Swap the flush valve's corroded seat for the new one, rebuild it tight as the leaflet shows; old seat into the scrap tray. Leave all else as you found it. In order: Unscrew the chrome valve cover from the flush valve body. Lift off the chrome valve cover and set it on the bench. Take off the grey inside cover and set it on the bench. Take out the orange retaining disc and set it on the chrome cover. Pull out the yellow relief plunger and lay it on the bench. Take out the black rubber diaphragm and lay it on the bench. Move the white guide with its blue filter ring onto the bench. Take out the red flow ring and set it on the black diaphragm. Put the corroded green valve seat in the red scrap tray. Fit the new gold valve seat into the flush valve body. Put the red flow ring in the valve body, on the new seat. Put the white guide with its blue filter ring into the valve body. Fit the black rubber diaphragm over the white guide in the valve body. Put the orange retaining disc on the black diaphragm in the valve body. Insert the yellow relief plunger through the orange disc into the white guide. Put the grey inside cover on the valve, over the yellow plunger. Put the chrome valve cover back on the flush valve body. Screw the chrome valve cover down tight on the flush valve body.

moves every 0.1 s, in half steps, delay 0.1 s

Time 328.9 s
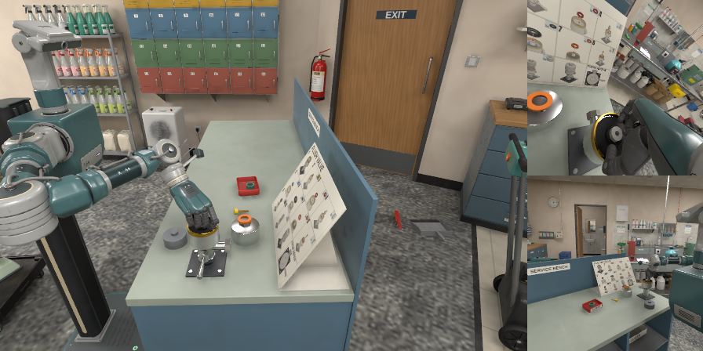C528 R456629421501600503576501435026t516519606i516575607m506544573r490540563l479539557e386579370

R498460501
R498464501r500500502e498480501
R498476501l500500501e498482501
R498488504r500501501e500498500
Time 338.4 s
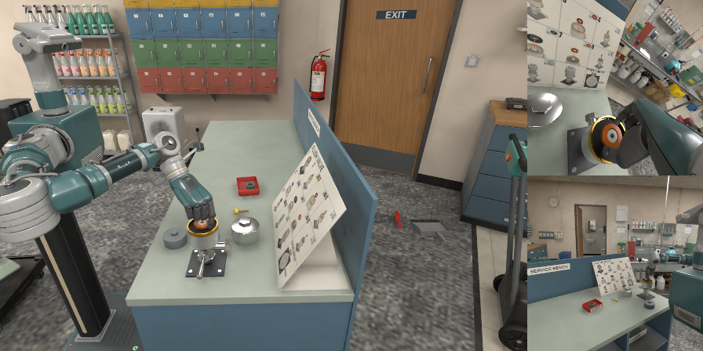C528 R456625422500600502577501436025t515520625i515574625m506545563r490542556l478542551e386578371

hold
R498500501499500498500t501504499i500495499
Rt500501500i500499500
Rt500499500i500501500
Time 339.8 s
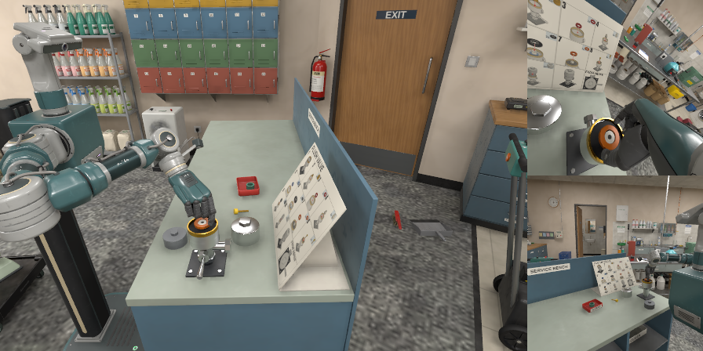C528 R456620422501600503576501435029t515516625i515577625m506544574r490540565l479539559e387577371

R505470541508508493500t500505500i500495500
R505490562512512489500t500504500i500495500
R507504581516518484500t500501500i500499500e543498535
R509510592519520480500t501508499i501492499m500500499r500500499l500500499
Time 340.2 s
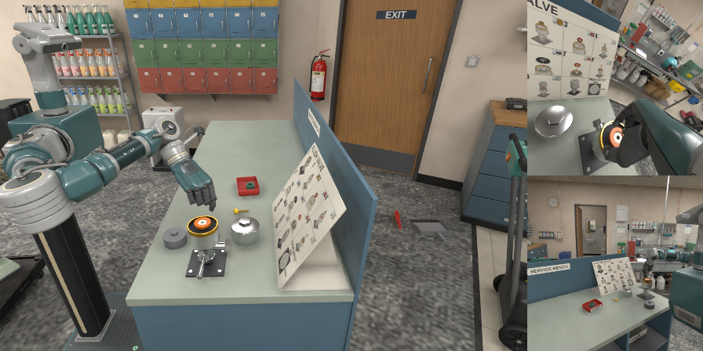C528 R459617434510599510570501429022t515521625i515572625m506544574r490540566l479539559e394576377

R509524596519522477500t500502500i500498500m500500501r500500501l500499500
R507542593521524476500t500506499i500494499m500500499r501500500
R508560586521524476500t499498500i499502500m500500501r500500501
R507572581520522475500
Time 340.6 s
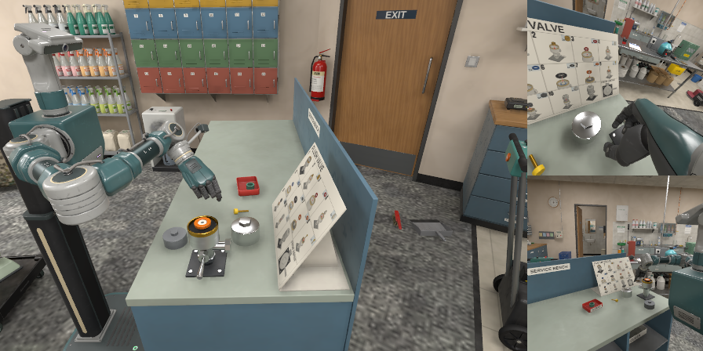C528 R462626454529594520557501418015t515526624i515568625m506544574r490540566l478539559e406582389

R506578579517522474500e542554561
R504578579516524472500
R504576579515524473500
R505574573513522474500
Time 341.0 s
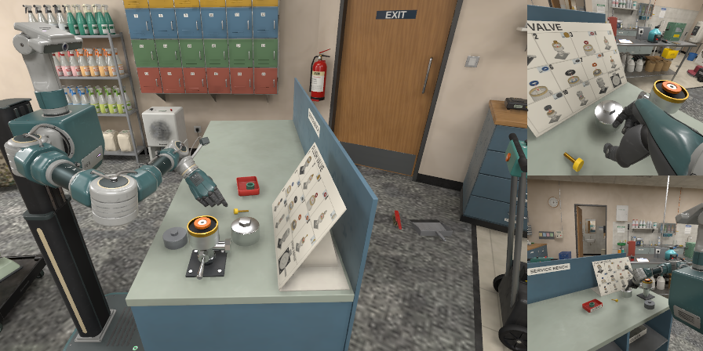C528 R465642471550583523542500409019t515523624i515570625m506544575r490540566l478539559e415596404

R505562562510518478500e518558571
R503548549508514482500e512542560
R501532534505510488500e504534539
R499520522503506494500e499530522
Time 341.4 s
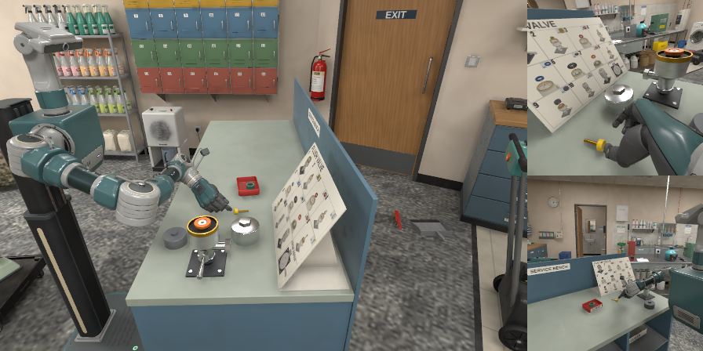C528 R467653482564574521531500405019t515523624i515570625m506544575r490540566l478539559e418606417

hold
hold
hold
hold
R505506504
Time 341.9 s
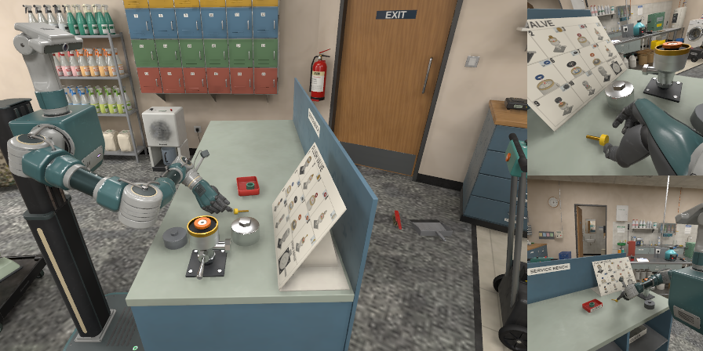C528 R467654483565573521530500405019t515523624i515570625m506544575r490540566l478539559e417608418

R509514508e494522506
R513520511e489536509
R515520510499502498500e487538510
R514518508e490532510
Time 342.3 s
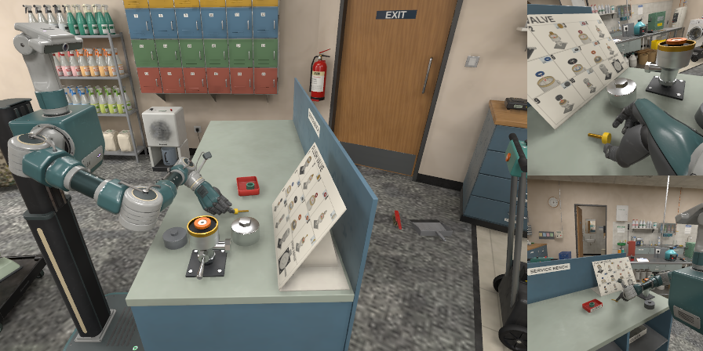C528 R469658484565574521530500405019t515523624i515570625m506544575r490540566l478539559e416614420

R511516507e492524507
R506508506
hold
hold
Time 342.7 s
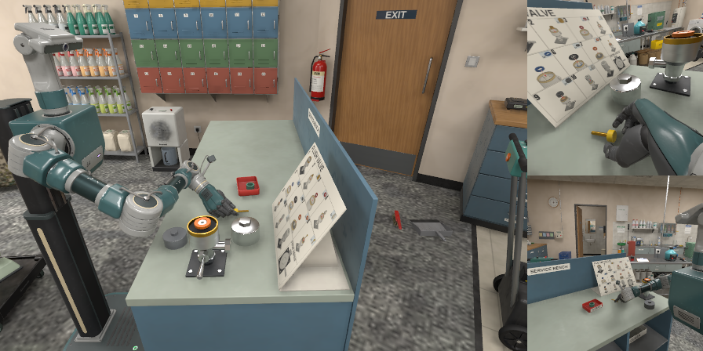C528 R472661485565573520530500405019t515523624i515570625m506544575r490540566l478539559e415617422

Rt500503500i500499500
R498500501t500505500i500497500
hold
Rt500504500i500496500
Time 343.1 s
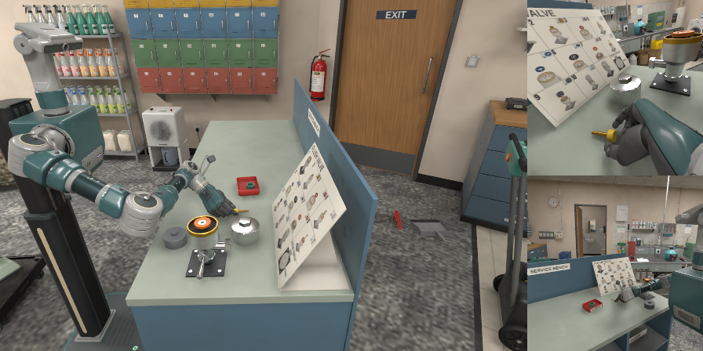C528 R472661485565573520530500404014t515527624i515568625m506544575r490540566l478539559e415617422

Rt500504500
Ri500496500
Rt500503500i500496500
Rt500504500i500496500
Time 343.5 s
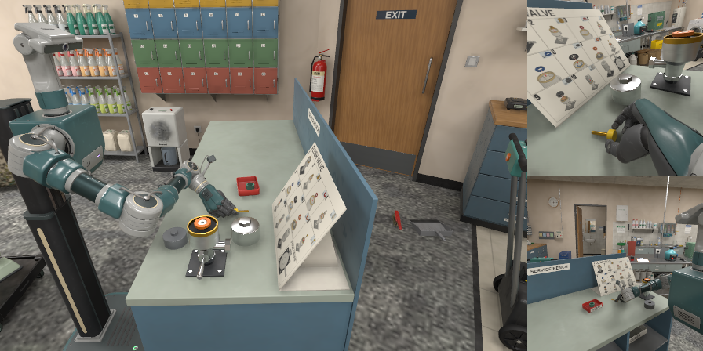C528 R471661485565573520530500404008t515531624i515565625m506544575r490540566l478539559e415617422

Rt500501500i500499500
Rt501505498i501495498m500500498r500500498l501501499
Rt501506498i501494498m500500497r500500497l501501497
Rt501508498i501493498m500500497
Rt500508498m500500497r500500497l501500497
Rm500500497r500500497
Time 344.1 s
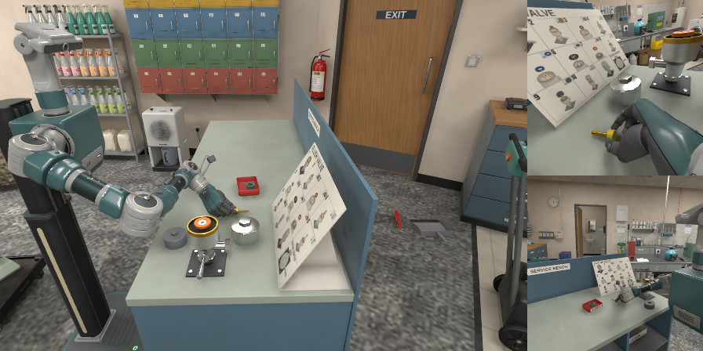C528 R472661485565573520530500404006t515532624i516563625m506544571r490540563l479539556e415617422

Ri501493498m500500497l500500498
R498498501i501492498m500500497r500500497l500500498
R498490501t501508498m500500497l500500498
R498480501m500500497r500501497l500501498e496506498
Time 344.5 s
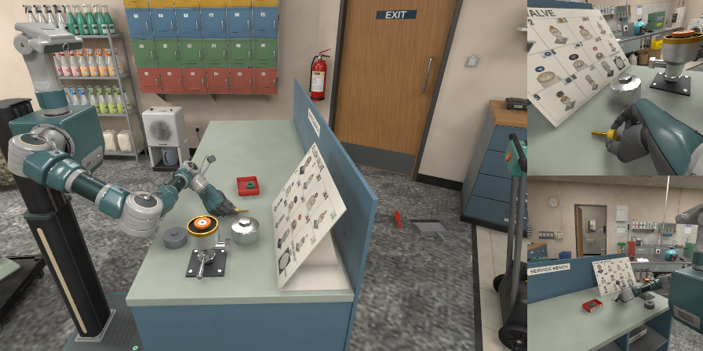C528 R471660485565573520530500404006t515532624i516563625m506544567r490540559l479540554e415617422

R498468501m500500497l500501498e494510497
R497460499i501492498m500500497r500501498
R496452489497496506500
R496450477495490515500t501509498i501491498m500501498r500501499l500501499
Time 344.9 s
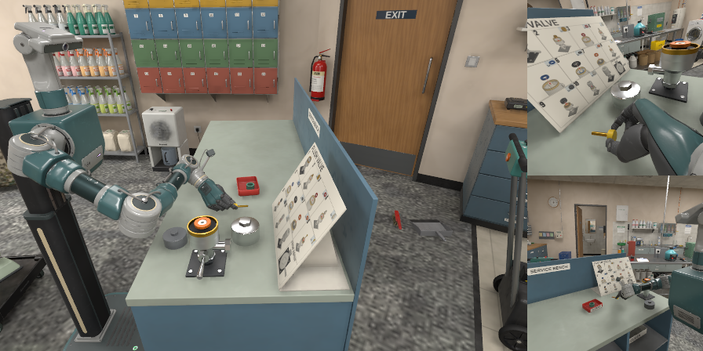C528 R471652484563575520531500405006t515532624i516563625m507544564r490541557l478540552e414616420

R493450465490486522500
R491450457488484528500r500501499e505444453
R490450455486484529500r500502499e504438454
R492450454485484530500e499444459
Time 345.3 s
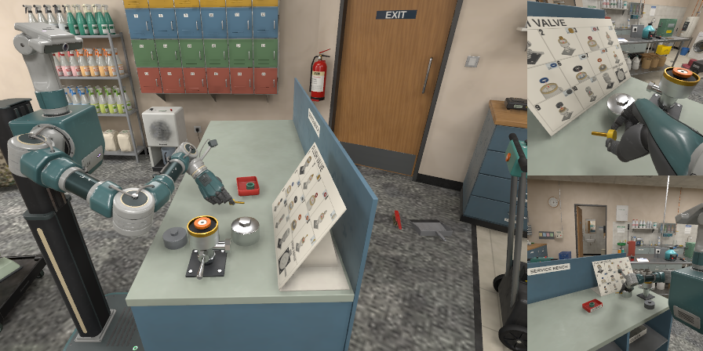C528 R469642475546587521541500409007t515533624i515563625m507545563r490542556l478541551e415606410

R492452454482482529500e498444464
R493452456482482529500e498426460
R490452455481482527500e497412467
R490450455481484527500e494406469
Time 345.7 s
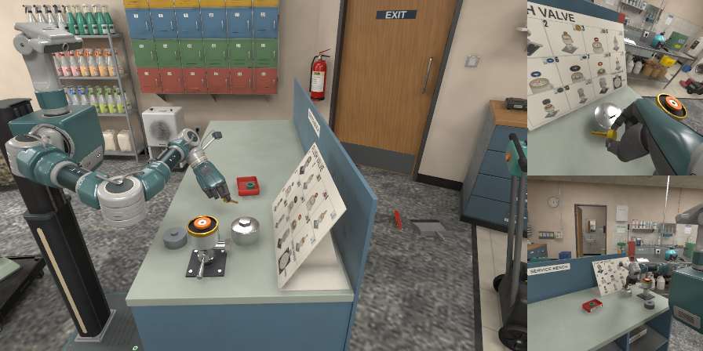C528 R467632464524596514553499415007t515533624i515563625m507545563r490543556l478541551e414590402

R490450455481484527500
R493450456478484526500e486416480
R493452456478482526500e484402488
R491452457477484525500e482410492
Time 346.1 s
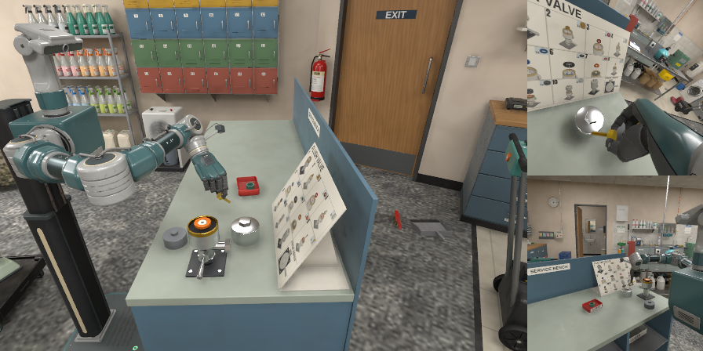C528 R464621454503600502563499423007t515533624i515563625m507545563r490543556l478541551e412571398

R488454456477484525500e480422498
R489452458475484524500e479426500
R491452457474484522500e477428504
R489456458474484522500e476430507
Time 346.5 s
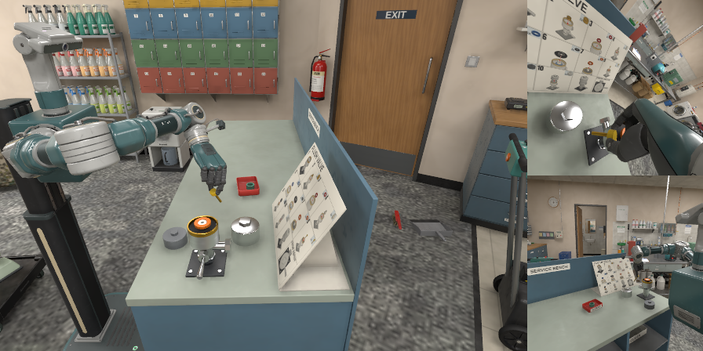C528 R462611443486598484573499431007t515533624i515563625m507545563r490543556l478541551e407555398

R488466456475484521500e474436508
R487478454474482519500e480456505
R488492451473484520500e486480496
R488504451473484518500
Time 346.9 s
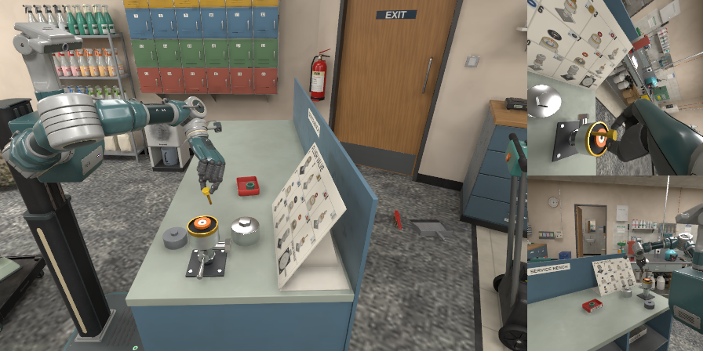C528 R459606432475590464581499441007t515533624i515563625m507545563r490543556l478541551e403545399

R489514458476486514500
R487516466481488511500
R490512478486492508500
R493508488491496505500
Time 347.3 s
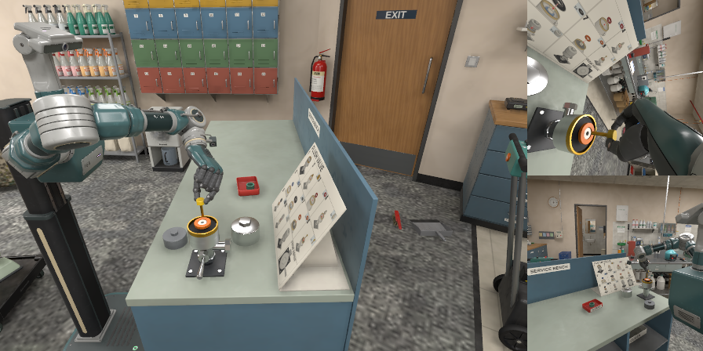C528 R457608423471581449586499449007t515533624i515563625m507545563r490543556l478541551e402546397

hold
R498500501
hold
hold
R498504504
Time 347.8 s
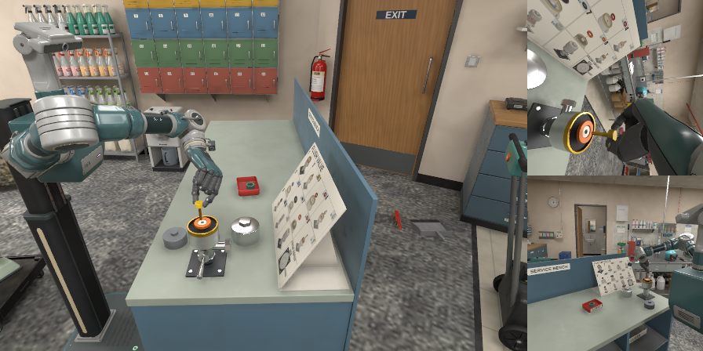C528 R457609423470580448586499449007t515533624i515563625m507545563r490543556l478541551e402546397

R497508506501500497500
R498510508
R498510508502500496500
R499508505
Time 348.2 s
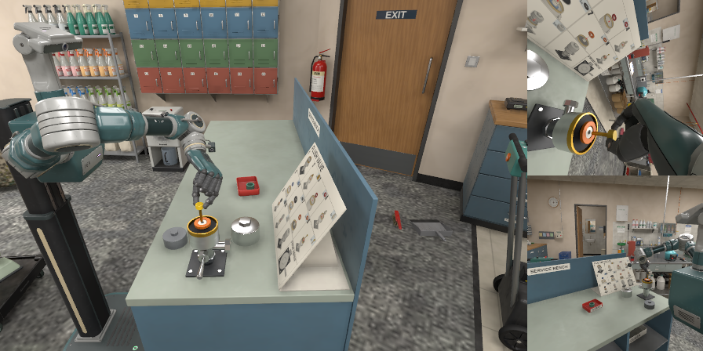C528 R457611424472581449586498449007t515533624i515563625m507545563r490543556l478541551e403547397

R498506504
R497506502
R497506502
R498504501
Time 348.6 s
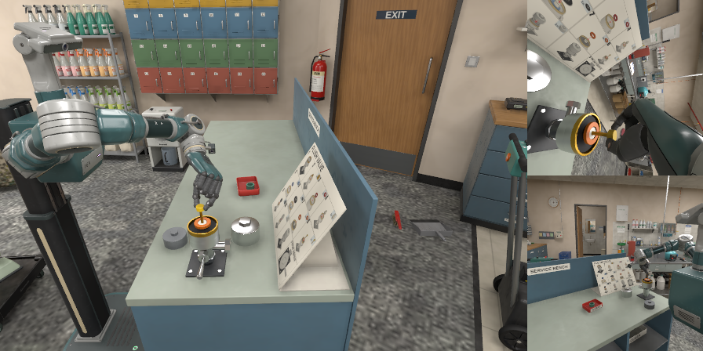C528 R457613424472581449586498449007t515533624i515563625m507545563r490543556l478541551e403548397

R498502501
hold
R498500504
hold
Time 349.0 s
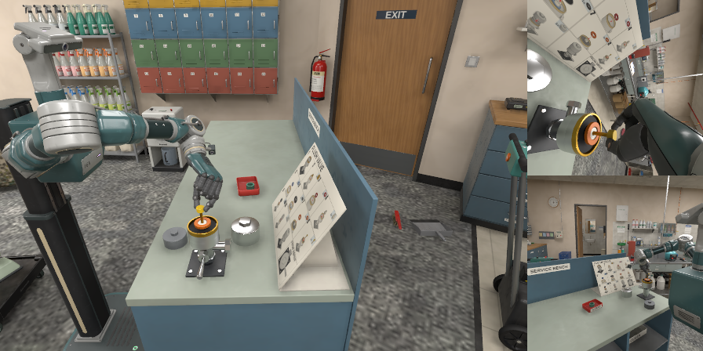C528 R457613424472581449586498449007t515533624i515563625m507545563r490543556l478541551e403548397

hold
R498506501
R498514501
R497520502t502509497
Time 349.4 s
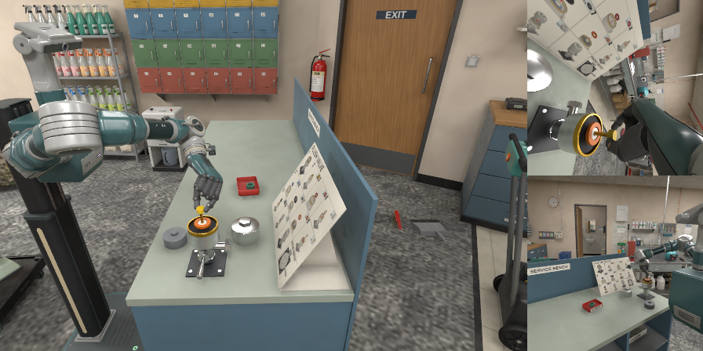C528 R457615424472581449586498449007t515533624i515563625m507545563r490543556l478541551e403549397

R497522502e505506504
R498524504
R498522504
R499520503
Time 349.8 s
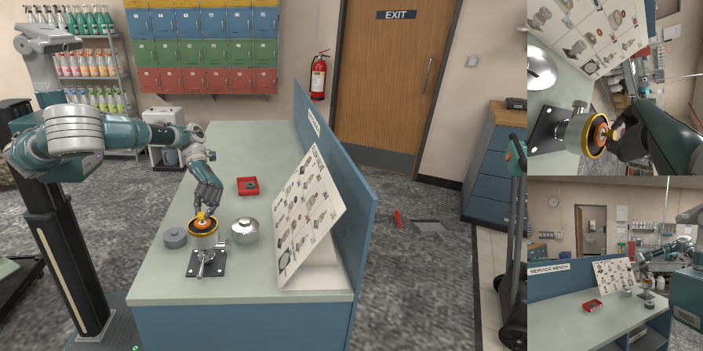C528 R457620424472581449586498449006t516533624i515563625m507545563r490543556l478541551e405551397

R498518501t501507498i501493498
R497510502t500502499i500498499
Rt500499500i500501500
Ri500501500
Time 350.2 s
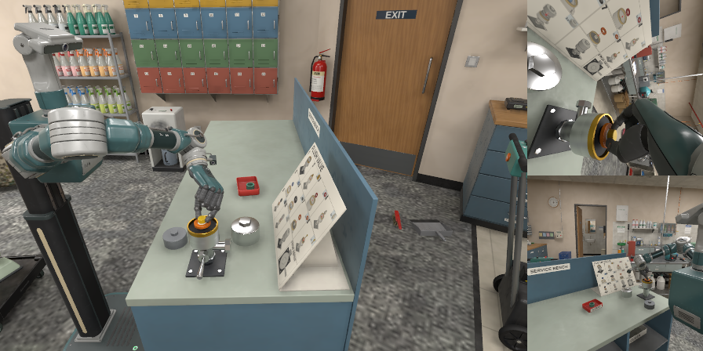C528 R457622424472581449586498449008t515532624i515565625m507545563r490543556l478541551e405552397

R498502501t501498500i500501500
Rt501497500i500502500
Rt502492501i500505500m500499502r500499501l500499501
Rt502490501i500506500m500499506r500499502
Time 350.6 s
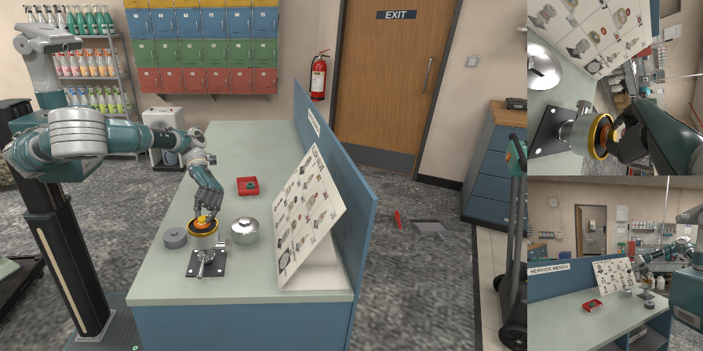C528 R457623424472581449586498449011t514530623i515567625m507545563r490543556l478541551e405552397

Rt502490501i500506500m500498507r500498506l501498505
Ri500502500m500499507r500499504l501499504
Rt500497500i500499500m500500506r500499507
Rt499501500l500500502
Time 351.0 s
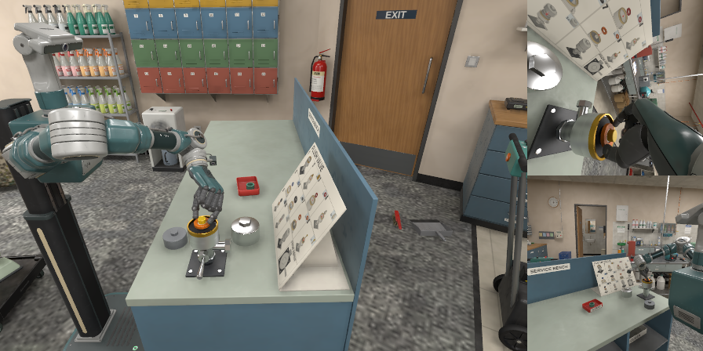C528 R457623424472581449586498449022t516521624i515572625m507543572r490541562l479540555e405552397

Rt499502500r500499503
Rr500500502l500500502
Rl500500502
R498496501t500501500
R498486501l500500502e499488498
R497474502502500499500
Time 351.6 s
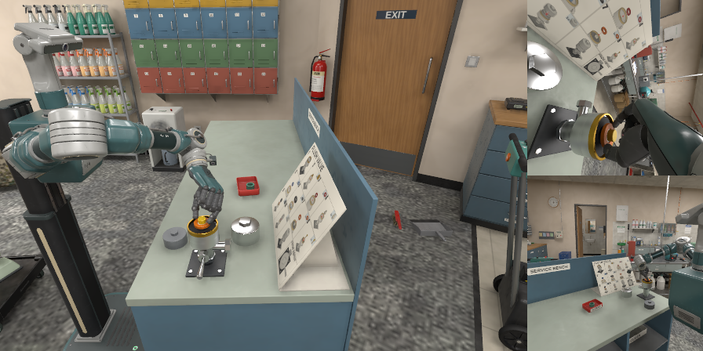C528 R457622424472581449586498449019t515523624i515571625m507543574r490541566l478539558e405551397

R497466502507498496500
R496464500512498493500
R497462499519500489500
R496468500521500488500
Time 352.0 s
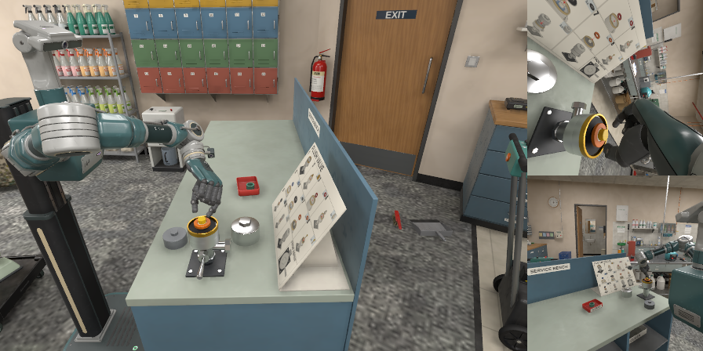C528 R457616424475585454586498450019t515523624i515571625m507543574r490541566l478539560e400548392

R496476500517500490500
R497486502510500494500
R499492503505500497500
hold
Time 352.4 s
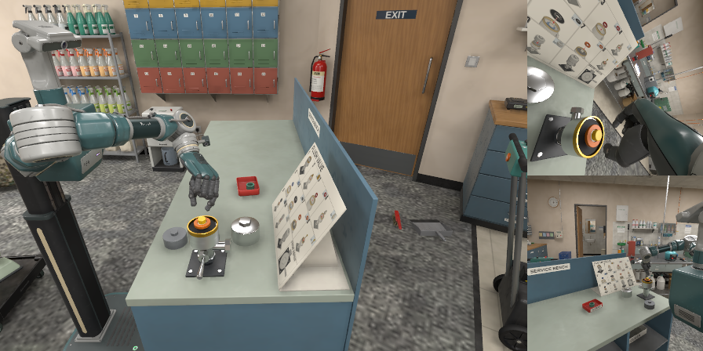C528 R457612424481591464586498450019t515523624i515571625m507543574r490541566l478539560e397548388

hold
hold
Rt500493501i499509500m499501505r500500501
Rt498474501i500526498m498512525r499501515l501499506
Rt499458494i502544490m497546540r497525542l500505528
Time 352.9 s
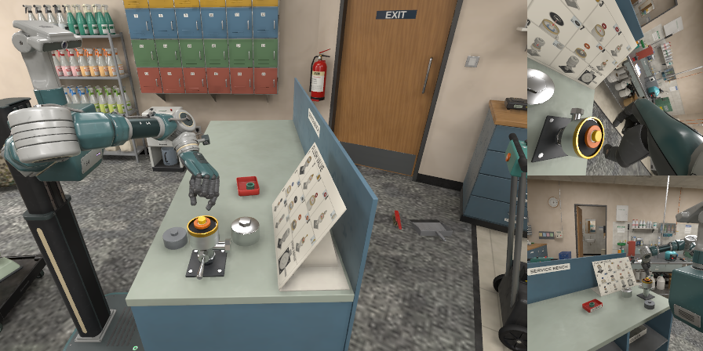C528 R457611424481592464586498450034t515514626i515582625m506545583r490540570l479539561e397548388

Rt500452483i502544485m497577529r495561545l495539544
Rt500466482i506532484m499573507r496587519l489579522
Rr500565496l491578494
Rt501494495
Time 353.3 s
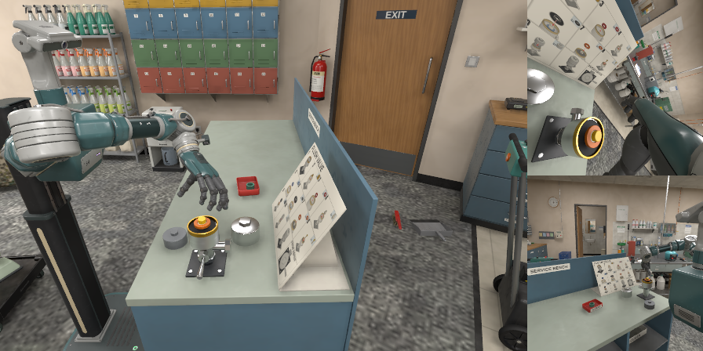C528 R457611424481592464586498450096t514466609i520628609m503626610r486622610l470610597e397548388

Rt501498497m501504498r502509494l500513489
Rt501503503i500498503m501498503r501498502l502498502
R489498509502500499500t500511508i500492507m500491507r500491508l503491509
R478498515503502498500t500512509i500488510m500487510r500489509l502491509
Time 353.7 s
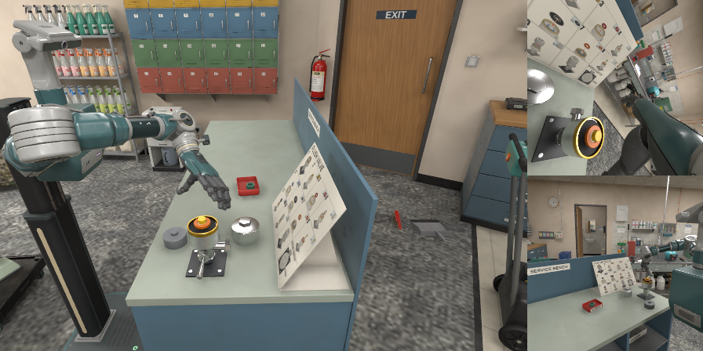C528 R456611424481592465586498450096t515468611i521626611m504627612r488626609l471619590e396548388

R460498527507504496500t500510507i500486510m500487509r500489509l501491508
R444498539509504495500t500506504i500486509m500488508r500488508l500490508e494492497
R429498553512504493500t500504503i500486508m500488507r500488507l500490507e493488500
R417500560514506492500t500503502i500486505m500488504r500487504l500491506e497490502
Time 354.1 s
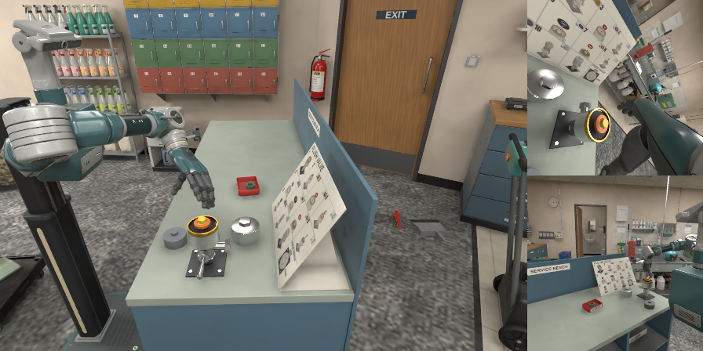C528 R446611432484595472585498447096t515479618i521609623m504610623r488611620l472607601e395547387

R415510561517508493500t500504502i500494502m500490502r500493502l500496503e503498505
R420524558518508492500t500508504i500498501m500496501r500496501e509504508
R435550544519510489500t500511504i500499500m500497500r500497500l500498501e515518505
R453572531519510489500t500503501i500495501r500497500e522534501
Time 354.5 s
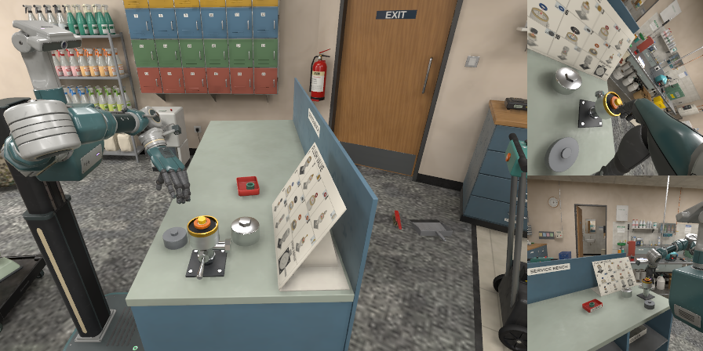C528 R430617444491598484581498441096t515487623i521602625m504601625r488602622l472600604e397547389

R473592518518508492500t500511502i500491501m500495500e523550496
R488600507517506493500t500502501i500501500m500499500e521560492
R493590504514506492500t500504501i500503499m500501500e517560490
R495574503511506491500e513550490
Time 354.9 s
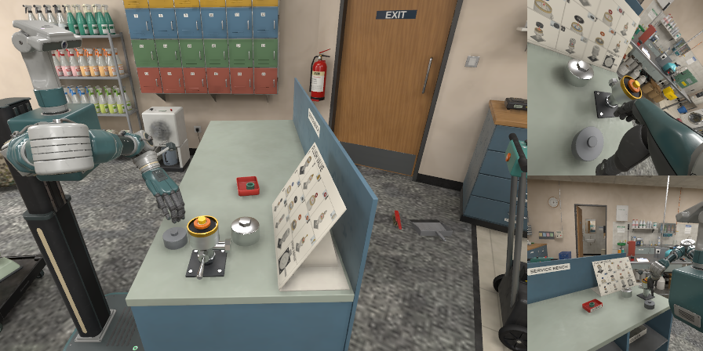C528 R427637447497600496578500437091t515493624i521599626m504599625r488601622l472599605e402559389

R497552502508504493500t500501500i500501500e507534496
R497530502505502497500
R497512502
hold
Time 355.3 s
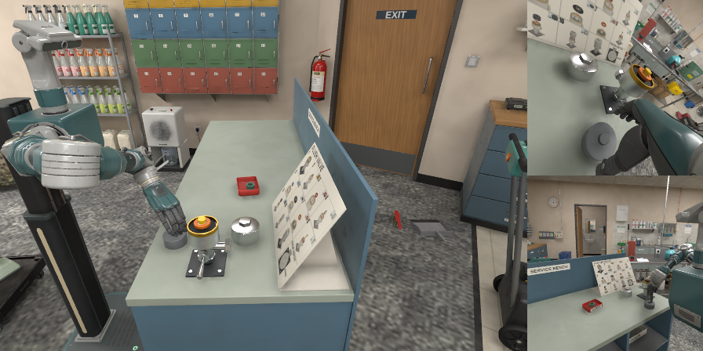C528 R426645447500600500576500435092t515494624i521600626m504600625r488601622l472599605e404564388

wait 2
R499508503
R499520503
R499528503
R498530504
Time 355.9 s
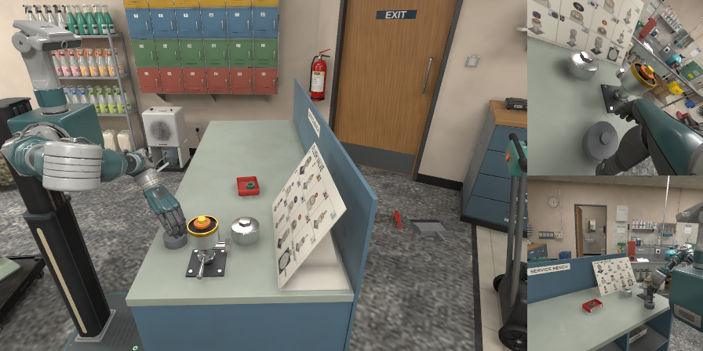C528 R427648447500600500576500435091t515494624i521600626m504600625r488601622l472599605e405567389

R498530504
R498530504
R497528502
R497522502e505510504
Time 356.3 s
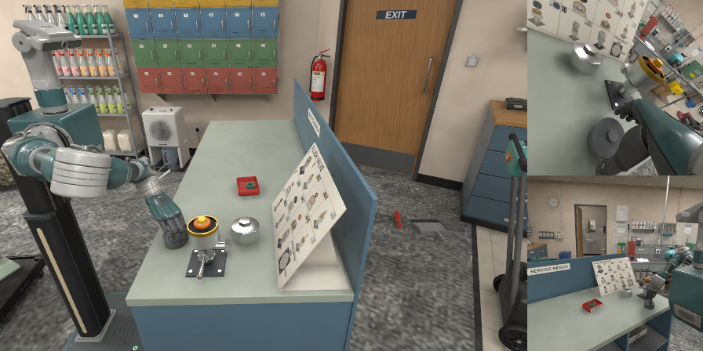C528 R427655447500600500576500435091t515494624i521600626m504600625r488601622l472599605e407571390

R498512501
R499502503
hold
Rt500503500i500498500m500497500r500497500l500497501
Rt500505500i500496500m500495500r500495500l500495502
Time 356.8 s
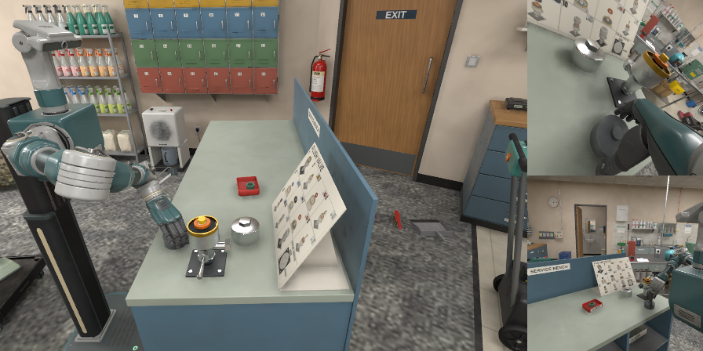C528 R426658447500600500576500435091t515494624i521600626m504600625r488601622l472599605e407571391

Rt500505500i500496500m500495500r500495500l500495502
Rt500505500i500496500m500495500r500495500l500494502
Rt500505500i500496500m500495500r500495500l500495501
Rt500505500m500495500r500495500l500497500
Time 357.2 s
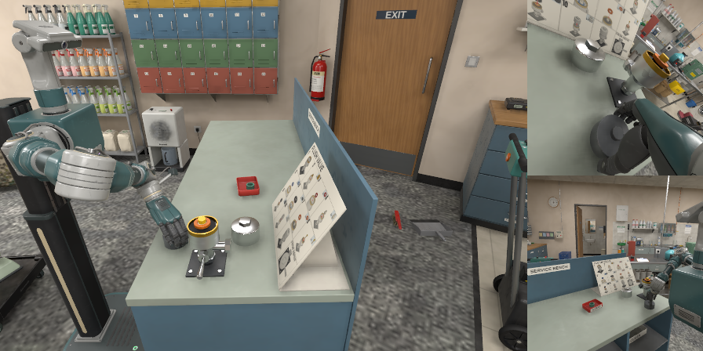C528 R426658447500600500576500435079t515500624i521594626m504593625r488594622l473587610e407571391

Rt500505500i500497500m500495500r500495500l499500499
Rt500505500i500496500m500495500r500495500l499503498
Rt500499500m500500501r500495500l499503498
Rt500501500i500501500r500498500l499506498
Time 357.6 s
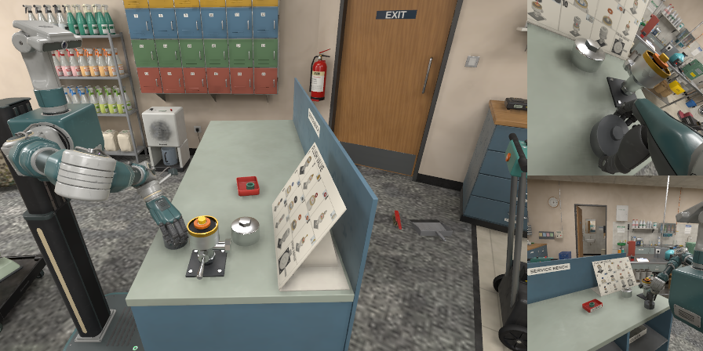C528 R426658447500600500576500435072t515504624i521591626m504590625r488587621l474582611e407571391

Rt500508500i500499500m500498500
Rt500514500i500496500m500496499l499505498
Rt500516500i500493500m500495499
Ri500492500m500494499
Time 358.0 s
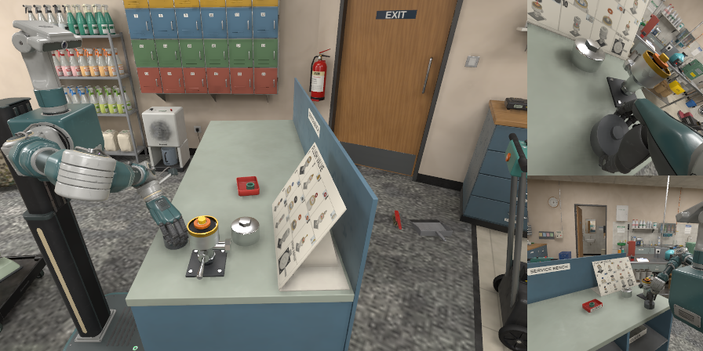C528 R426658447500600500576500435070t515506624i521591625m504591625r488586621l473584611e407571391

Ri500491500m500493499r500498500l499502499
Rl499502499
Rm500493500l499503499
Rt501515500
R498490501
R498480501
